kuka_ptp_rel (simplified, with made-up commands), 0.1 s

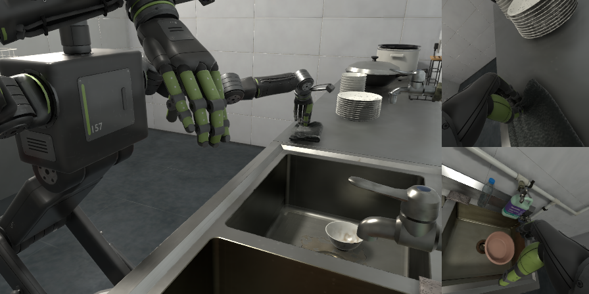R joints 124 46 -89 109 -97 104 -97, 460 -208 1109, 0 0 -100, 91 -42 0, 96, tips 15 -12 123, 21 106 124, 4 106 125, -13 107 122, -28 104 102. L joints 51 61 -12 31 14 -73 57, 376 816 818, 0 0 -100, 13 -99 0, 7, tips 15 -33 125, 21 -55 127, 3 -54 127, -13 -56 121, -28 -53 110. Torso joints 329. Camera 702 -600 1248, -43 83 -35, 89 45 -1

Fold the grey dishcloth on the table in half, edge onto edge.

L: PTP_REL {A1 -0.06, A2 0.01, A3 0.02, A4 0.11, A5 0.02, A6 -0.07, A7 0.03}
L: GRIP(0.0)
L: SET_thumb({thumb_x 0.5, thumb_y -2.7, thumb_z -1.2})
L: SET_index({index_x -0.4, index_y 1.5, index_z -0.7})
L: SET_ring({ring_x 0.0, ring_y 3.0, ring_z 0.1})
